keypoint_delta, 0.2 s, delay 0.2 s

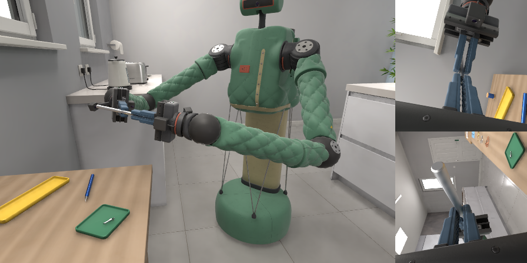R -223 153 662, 42 3 -91, -16 99 -5, 9. L -182 158 641, -96 -14 26, -15 99 -1, 5. Camera 348, 0 31 95, 100 1 0

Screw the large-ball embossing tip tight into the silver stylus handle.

R500500500499509500501491501 L501500501497514499502485499
